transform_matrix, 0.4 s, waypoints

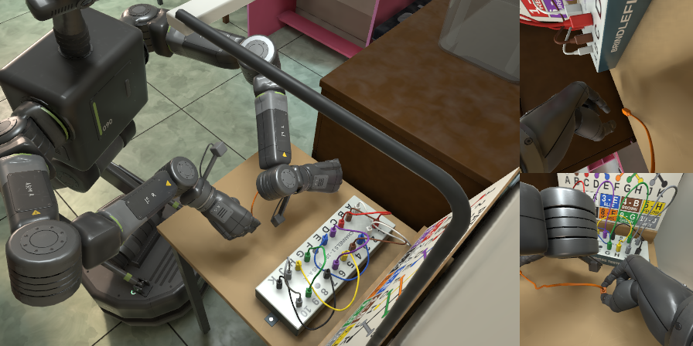R 497 -77 71, 22 47 -85, 91 -43 0, 1, tips 8 35 123, 16 56 125, 6 45 63, -10 43 56, -22 42 51. L 608 138 55, -16 83 -54, -99 -15 7, 7, tips 15 -31 124, 15 -63 125, 6 -43 75, -10 -40 66, -22 -39 60. Base. Camera 714 -543 900, -24 57 -79, 92 39 0
right matrix: 0.364 0.905 0.219 0.497 0.771 -0.425 0.474 -0.077 0.522 -0.004 -0.853 0.071; gripper: 0.001; thumb: 0.008 0.035 0.123; index: 0.016 0.056 0.125; middle: 0.006 0.045 0.063; ring: -0.010 0.043 0.056; little: -0.022 0.042 0.051
left matrix: 0.021 -0.986 -0.164 0.608 -0.539 -0.150 0.829 0.138 -0.842 0.071 -0.535 0.055; gripper: 0.007; thumb: 0.015 -0.031 0.124; index: 0.015 -0.063 0.125; middle: 0.006 -0.043 0.075; ring: -0.010 -0.040 0.066; little: -0.022 -0.039 0.060
base: 0.000 0.000 0.000

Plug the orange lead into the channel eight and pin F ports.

right gripper: 0.000; thumb: 0.012 0.044 0.121; index: 0.018 0.047 0.122; little: -0.021 0.041 0.051
left matrix: -0.229 -0.947 0.227 0.603 -0.492 0.314 0.812 0.151 -0.840 0.074 -0.538 0.054; gripper: 0.008; index: 0.016 -0.063 0.125; ring: -0.010 -0.040 0.067; little: -0.021 -0.039 0.060
